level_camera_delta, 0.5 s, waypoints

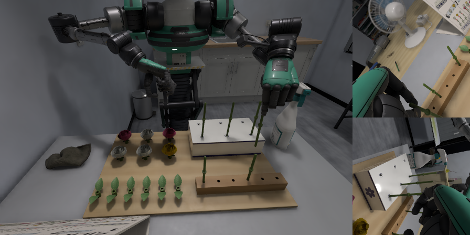R -54 249 510, 16 84 -51, 96 -1 29, 15, tips 17 26 106, 18 67 107, 7 44 74, -10 40 66, -22 39 60. L 243 238 397, 4 100 -5, 38 3 92, 0, tips 15 -37 125, 16 -54 126, 6 -45 66, -10 -42 59, -22 -41 53. Base. Camera 1272, -1 54 84, 100 3 0

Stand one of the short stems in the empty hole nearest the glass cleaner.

R501501500500501499501t500499500i500500500m500500500r500500499l500500500 L500480620501500500500t502488496i502512495m500500498r500499498l500499498 B500500500
